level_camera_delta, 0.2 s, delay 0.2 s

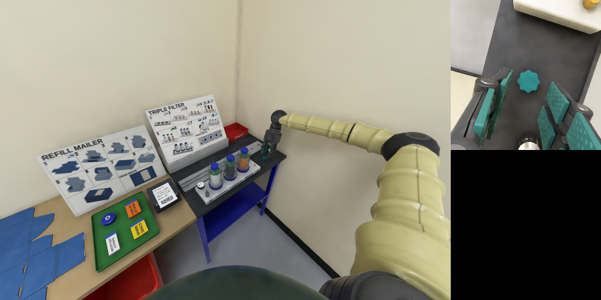R 261 607 724, -14 98 -11, -61 0 79, 42. Base. Head -16 39. Camera 1465, 0 63 78, 100 0 0

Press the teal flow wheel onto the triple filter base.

R500518500 B500500500
